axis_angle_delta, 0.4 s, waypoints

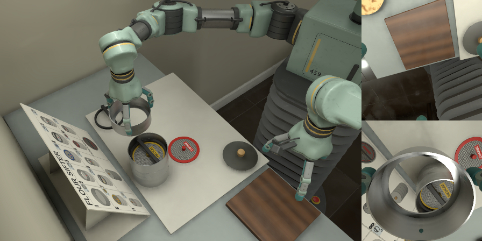R 558 -417 1095, 0 0 -100, -20 98 0, 118, tips 0 -69 148, 59 32 147, -56 32 147. L 449 53 1140, 0 0 -100, 0 -100 0, 142, tips 0 82 147, 71 -41 147, -71 -41 147. Base. Camera 942 74 1795, -50 -39 -77, -62 78 1

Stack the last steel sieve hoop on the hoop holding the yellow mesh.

right position: 2.0 7.8 -1.3; rotation: 0.74 0.63 0.24 0.1; gripper: 10.3; thumb: 0.0 1.1 0.1; index: -1.7 -1.1 0.1; middle: 1.7 -0.9 0.1
left position: 0.0 0.0 0.0; rotation: 0.73 0.68 0.05 0.1
base: 0.0 0.0 0.0
